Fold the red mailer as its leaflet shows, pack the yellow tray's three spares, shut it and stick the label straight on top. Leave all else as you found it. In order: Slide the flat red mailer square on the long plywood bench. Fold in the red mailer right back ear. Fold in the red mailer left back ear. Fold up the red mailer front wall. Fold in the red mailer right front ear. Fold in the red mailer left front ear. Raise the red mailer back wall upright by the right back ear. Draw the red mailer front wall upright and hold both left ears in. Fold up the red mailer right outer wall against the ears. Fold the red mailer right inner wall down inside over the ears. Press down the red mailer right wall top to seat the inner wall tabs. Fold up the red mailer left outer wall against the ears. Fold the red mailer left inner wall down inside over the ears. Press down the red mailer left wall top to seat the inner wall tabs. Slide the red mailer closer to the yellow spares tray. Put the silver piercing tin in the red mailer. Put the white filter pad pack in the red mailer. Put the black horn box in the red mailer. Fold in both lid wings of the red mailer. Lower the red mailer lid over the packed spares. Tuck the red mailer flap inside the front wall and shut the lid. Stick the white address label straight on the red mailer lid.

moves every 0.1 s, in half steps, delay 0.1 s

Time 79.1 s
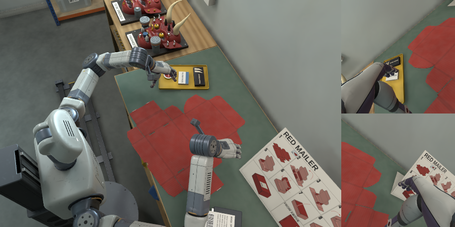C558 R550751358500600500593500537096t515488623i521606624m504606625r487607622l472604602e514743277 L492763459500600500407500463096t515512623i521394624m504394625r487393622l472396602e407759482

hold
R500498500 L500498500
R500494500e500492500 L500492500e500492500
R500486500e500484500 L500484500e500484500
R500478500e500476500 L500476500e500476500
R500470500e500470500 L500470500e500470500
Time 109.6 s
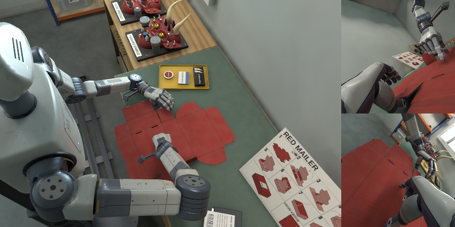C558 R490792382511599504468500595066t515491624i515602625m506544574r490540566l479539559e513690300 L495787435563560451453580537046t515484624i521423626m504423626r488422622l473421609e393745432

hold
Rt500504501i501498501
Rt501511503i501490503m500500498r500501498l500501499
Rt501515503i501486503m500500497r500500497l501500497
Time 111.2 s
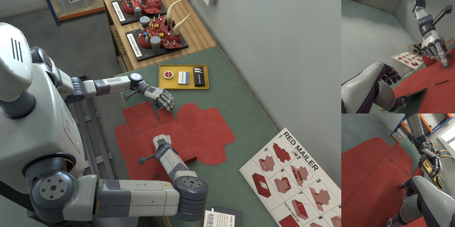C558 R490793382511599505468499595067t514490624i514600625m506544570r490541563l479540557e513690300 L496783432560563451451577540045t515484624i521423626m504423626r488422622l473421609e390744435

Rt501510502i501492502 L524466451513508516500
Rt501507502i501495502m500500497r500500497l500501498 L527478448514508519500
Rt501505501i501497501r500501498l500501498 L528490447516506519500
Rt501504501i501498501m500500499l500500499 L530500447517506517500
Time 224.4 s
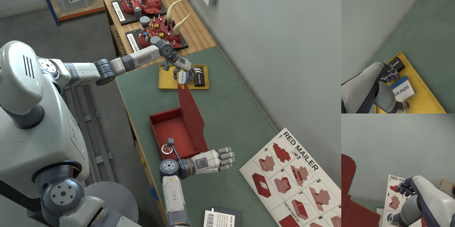C558 R548741355563565543573432495060t515509625i521584625m504585625r487585622l473587609e506700258 L518791488500600500400500506067t515494624i521412625m504412625r488412622l472410609e424737451

hold
hold
Lt500494500i500506500m500505500r500505500l500504500
hold
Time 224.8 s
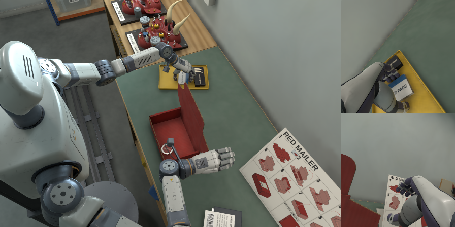C558 R548741355563564543573432495060t515509625i521584625m504585625r487585622l473587609e506700258 L518792488500600500400500506065t515493624i521414625m504412625r488413622l472411609e424737451

Lt500494500i500505500m500505500r500505500l500504500
Lt500495500i500505500m500505500r500505500l500505500
Lt500496500i500505500m500505500r500505500l500505500
Lt500501500i501500500m500505500r500505500l500505500
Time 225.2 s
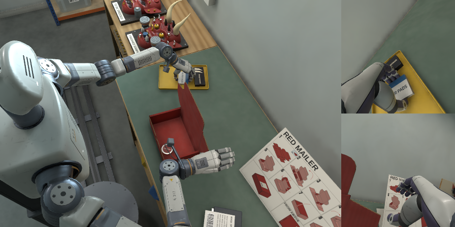C558 R548741355563564543573432495060t515509625i521584625m504585625r487585622l473587609e506700258 L518792488500600500400500506054t515488624i521419625m504419625r488419622l472418609e424737451

Lt500499500i501500500m500499500r500500499l500504500
Lt500493500i500502500m500499500r500501500
Lt500487499i500505500m501500500
Lt500486499i500507500m500504500r500502500
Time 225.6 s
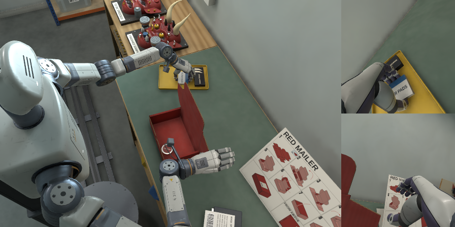C558 R548741355563564543573432495060t515509625i521584625m504585625r487585622l473587609e506700258 L518792488500600500400500506052t515486624i521419625m504419625r487419622l472422609e424737451

Lt500488499
Li500509499m500506499r500503499l500502500
Lt500488498
hold
Lt500487498m500504499
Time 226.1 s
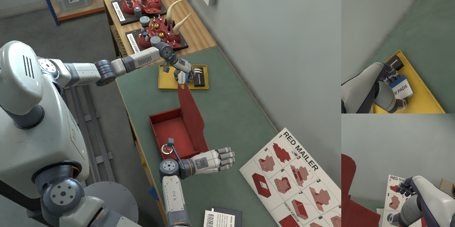C558 R548741355563565543573432495060t515509625i521584625m504585625r487585622l473587609e506700258 L518792488500600500400500506051t515486624i521421625m504420625r487421621l472424609e424737451

hold
hold
L500476500
L498446499
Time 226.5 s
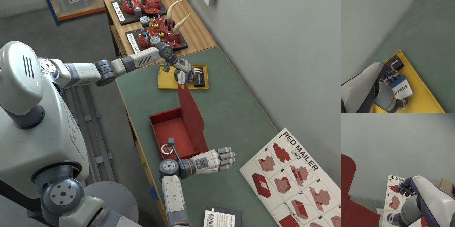C558 R548741355563565543573432495060t515509625i521584625m504585625r487585622l473587609e506700258 L518791488500600499400500506051t515486624i521421625m504421625r487421621l472424609e424737451

L492418499
L483412493
L476424486500504500500
L465446480500512500500
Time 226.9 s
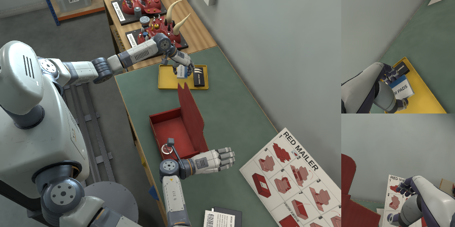C558 R548741355563564543573432495060t515509625i521584625m504585625r487585622l473587609e506700258 L515774486500600500400500507051t515486624i521421625m504421625r487421621l472424609e419736455

L446474463500522500500
L428488448500530500500
L415496438500534500500
L412496434497538501500
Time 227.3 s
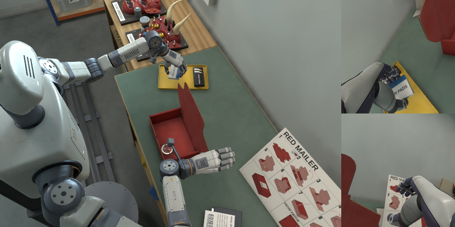C558 R548741355563565543573432495060t515509625i521584625m504585625r487585622l473587609e506700258 L501770477500600501403500526051t515486624i521421625m504421625r487421621l472424609e405740457

L416498430497540501500
L425498424499540502500
L443500412499540502500e452514490
L463500403497538501500
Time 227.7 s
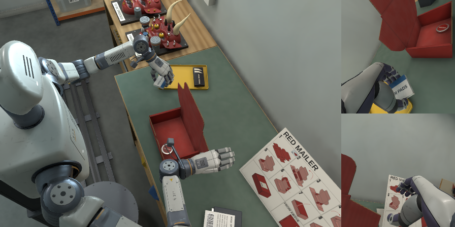C558 R548741355563564543573432495060t515509625i521584625m504585625r487585622l473587609e506700258 L486770461500600501414499552051t515486624i521421625m504421625r487421621l472424609e391742456

L494498396498536499500
L519498393498532499500
L539500393500530500500
L544500395499528502500
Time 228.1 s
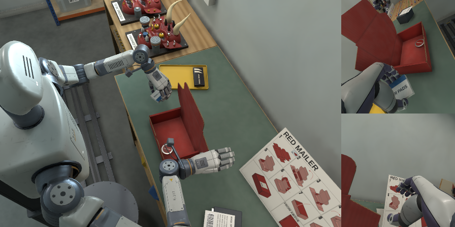C558 R548741355563564543573432495060t515509625i521584625m504585625r487585622l473587609e506700258 L488770439500600500429500570051t515486624i521421625m504421625r487421621l472424609e396745453

L545500398499526502500
L546500396498524499500e570514461
L545500398498524499500e571512457
L545498398500526500500e572506456
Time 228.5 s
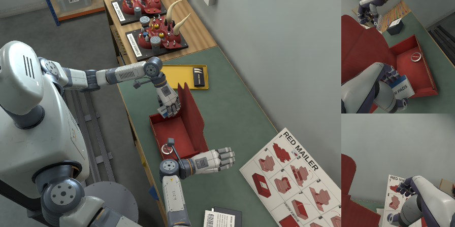C558 R548741355563565543573432495060t515509625i521584625m504585625r487585622l473587609e506700258 L497770418500600500443500582051t515486624i521421625m504421625r487421621l472424609e410748445

L545498398500526500500
L545500398500526500500
L542502405498524499500
L537508420498520499500
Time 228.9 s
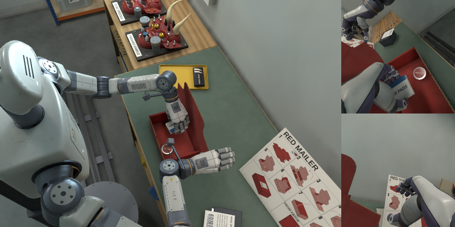C558 R548741355563565543573432495060t515509625i521584625m504585625r487585622l473587609e506700258 L507770398499600500459500591051t515486624i521421625m504421625r487421621l472424609e425747436

L527524444501514498500
L517544468501508498500
L508564486
L505576493e490510494
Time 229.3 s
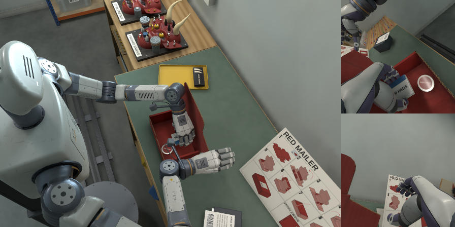C558 R548741355563565543573432495060t515509625i521584625m504585625r487585622l473587609e506700258 L511778389500600500465500594051t515486624i521421625m504421625r487421621l472424609e429748431

L503570497e491504505
L502554501e493502506
L500540500e494502500
L500532500t500490499i499505500m500502500
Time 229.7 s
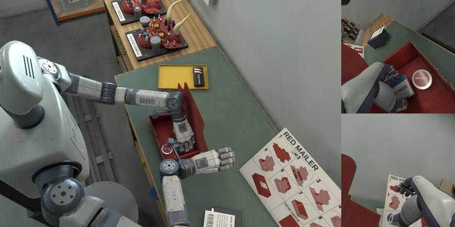C558 R548741355563565543573432495060t515509625i521584625m504585625r487585622l473587609e506700258 L511790389500600500465500594051t515486624i521421625m504421625r487421621l472424609e428748431

L500518500t500497500i500502500m500501500r500501500
L498508499t500501500i500499500m500499500r500499500l500499500
Lt500503500i500497500m500497500r500496500l500496500
Lt500504500i500495500m500495500r500494500l500494500
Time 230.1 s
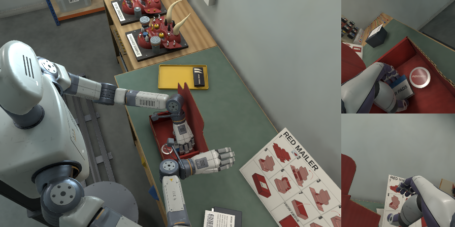C558 R548741355563564543573432495060t515509625i521584625m504585625r487585622l473587609e506699258 L511792389500600500465500594054t515489624i521420625m504419625r487419621l472423609e427749431

Lt500506500i500492500m500494500r500493500l500488500
Lt500504500i500492500
Li500493500r500498500
hold
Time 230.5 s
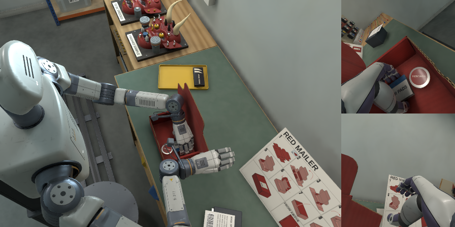C558 R548741355563565543573432495060t515509625i521584625m504585625r487585622l473587609e506699258 L511792389500600500465500594066t515494624i521411625m504414625r487413621l472411609e427749431

hold
Li500502500m500499501
Li500503500
Lt500499500
hold
Lm501499500
hold
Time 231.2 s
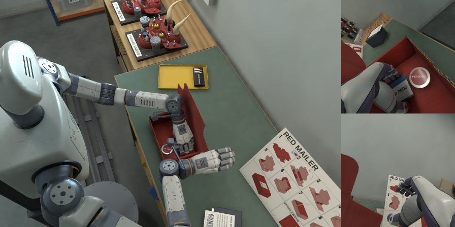C558 R548741355563564543573432495060t515509625i521584625m504585625r487585622l473587609e506699258 L511792389500600500465500594065t515493624i521413625m504413625r487413621l472411609e427749431

hold
L500476500
L500450500t500501500m500498500r500499500l500499500
L497418501m499499500
L490406504m499500500
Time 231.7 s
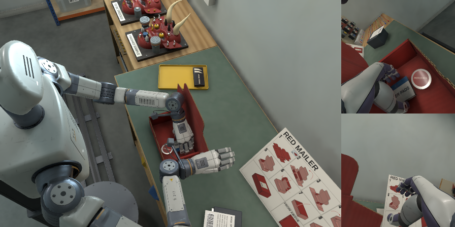C558 R548741355563565543573432495060t515509625i521584625m504585625r487585622l473587609e506699258 L511786389500600500465500594066t515493624i521413625m505412625r487412621l472411609e428747433

L484416513500498500500
L479442526500494500500
L473470552503488499500
L466488575505484498500
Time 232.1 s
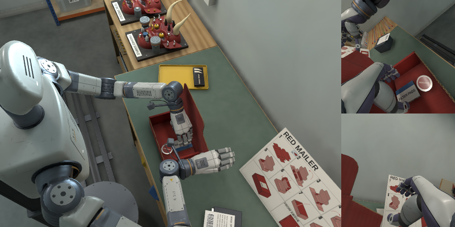C558 R548741355563564543573432495060t515509625i521584625m504585625r487585622l473587609e506699258 L507771392501600501462500593066t515494624i521413625m504412625r487412621l472411609e425745439

L456498592506482496500
L453500600506480496500
L452500604506478496500e419498545
L453500602506478496500
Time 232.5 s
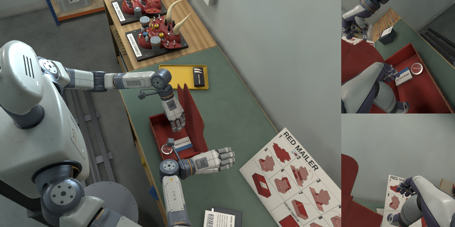C558 R548741355563564543573432495060t515509625i521584625m504585625r487585622l473587609e506700258 L499770412503600505450497587066t515494624i521413625m504412625r487412621l472411609e410745449

L453502602506478496500
L455500601506478496500
L455500602507478494500
L457500601509478495500
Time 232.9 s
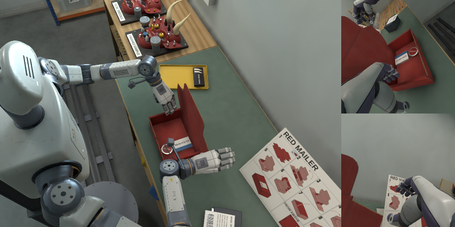C558 R548741355563564543573432495060t515509625i521584625m504585625r487585622l473587609e506700258 L489770433506599510437496577066t515494624i521413625m504412625r487412621l472411609e394742457

L466502605509474495500
L483504605509472495500e458484513
L515506603509468493500
L544508595509466493500
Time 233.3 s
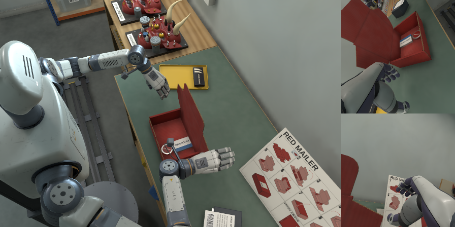C558 R548741355563564543573432495060t515509625i521584625m504585625r487585622l473587609e506699258 L484770455507598516423495564066t515494624i521413625m504412625r487412621l472411609e385738460

L571508580511464494500
L590508566512466492500
L599508559512466492500
L598508557510468491500
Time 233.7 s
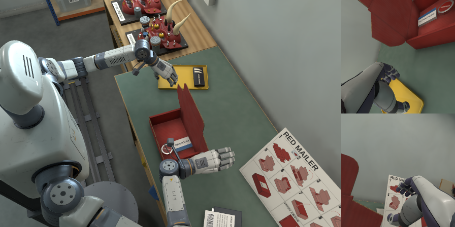C558 R548741355563565543573432495060t515509625i521584625m504585625r487585622l473587609e506700258 L499772472507597525410496543066t515494624i521413625m504412625r487412621l472411609e398739459

L599508555510468491500
L599508555512468492500
L601508556512468492500
L602508556512466492500
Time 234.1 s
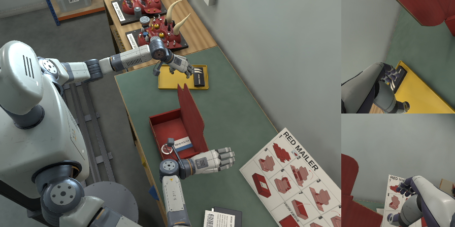C558 R548741355563565543573432495060t515509625i521584625m504585625r487585622l473587609e506700258 L518774484505594533402498520066t515494624i521413625m504412625r487412621l472411609e417738454

L601508554512466492500
L594506551510470491500
L561502531507482494500
L526500510
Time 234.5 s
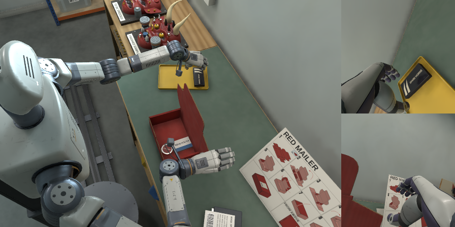C558 R548741355563565543573432495060t515509625i521584625m504585625r487585622l473587609e506700258 L537775496502592539400503498066t515494624i521413625m504412625r487412621l472411609e436730449

hold
hold
hold
hold
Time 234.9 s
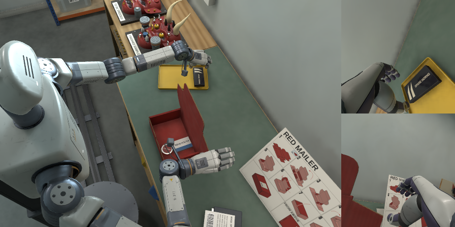C558 R548741355563564543573432495060t515509625i521584625m504585625r487585622l473587609e506700258 L538775496502591540400504497066t515494624i521413625m504412625r487412621l472411609e437730448

hold
L501500498
hold
hold
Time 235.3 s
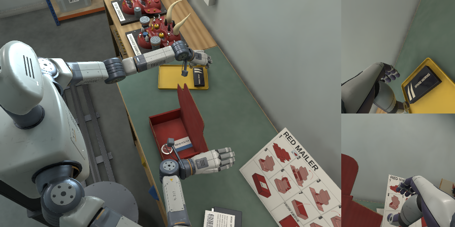C558 R548741355563564543573432495060t515509625i521584625m504585625r487585622l473587609e506700258 L538775496502591541400504497066t515494624i521413625m504412625r487412621l472411609e437730448

hold
L500522489496500500500
L497544481493500501500
L496556477491502501500
L497552480491502501500
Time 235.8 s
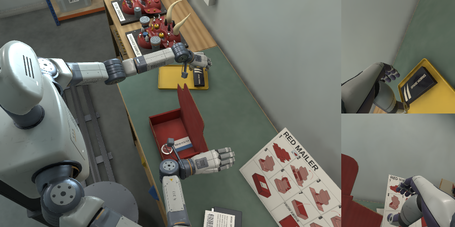C558 R548741355563565543573432495060t515509625i521584625m504585625r487585622l473587609e506700258 L538781493502593538400503497066t515494624i521413625m504412625r487412621l472411609e437732446

L498542488
L497532497
L498528499
L498526499t500494500m500505500r500506500l500503500
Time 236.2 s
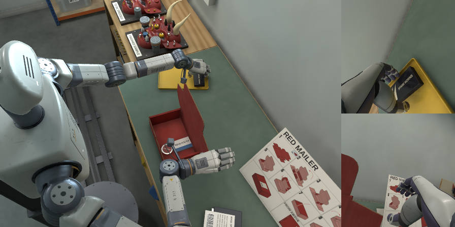C558 R548741355563565543573432495060t515509625i521584625m504585625r487585622l473587609e506700258 L538789491502594534400503498066t515494624i521413625m504412625r487412621l472411609e438732445

L501516498l500503500
Lm500505500r500505500l500502500
L504502501t500495500m500505500r500505500l500499499
L504502501m500505500r500505500l499497498
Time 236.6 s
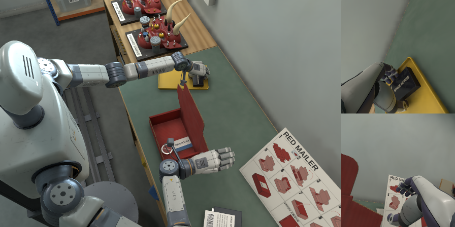C558 R548741355563564543573432495060t515509625i521584625m504585625r487585622l473587609e506700258 L538792491502594535400503498059t515489624i521413625m504417625r487418621l473417611e439732444

Lt500496500m500505500r500505500
Lt501497500i500502500m500501500r500501500l499492498
Lt501492499i500504500
Lt501487499i500507500m500502499
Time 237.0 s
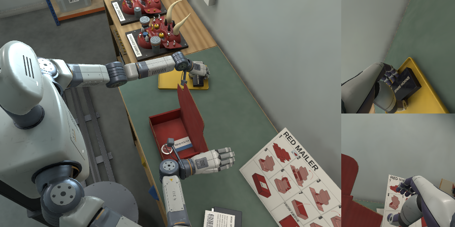C558 R548741355563564543573432495060t515509625i521584625m504585625r487585622l473587609e506700258 L538792491502594535400503498056t515488624i521414625m504419626r487422621l473414610e439732444

Lm500504499
Lt500488499i500506500m501509499r500503500
Lr500504500
L500488500
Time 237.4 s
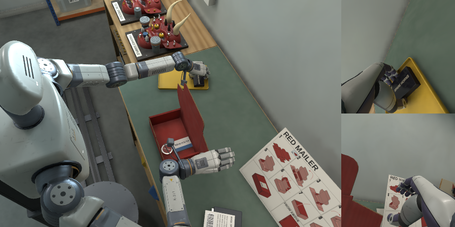C558 R548741355563564543573432495060t515509625i521584625m504585625r487585622l473587609e506700258 L538792491502594535400503498051t515484624i521418626m504419626r487423621l472410609e439732444

L499464502t500488498m500509498
L496434500r500501500
L489412496
L478414489498504499500
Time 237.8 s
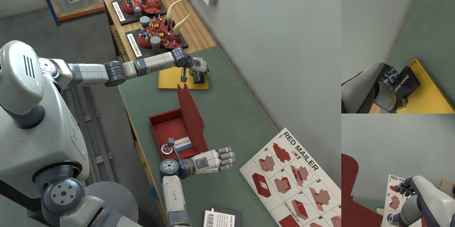C558 R548741355563565543573432495060t515509625i521584625m504585625r487585622l473587609e506700258 L537780491502594535400503498051t516485624i521418626m504419626r487424621l472410609e435733447

L470434484498508499500
L455462473500518500500
L437484459500528500500
L421496449500534500500t499487498r501502500
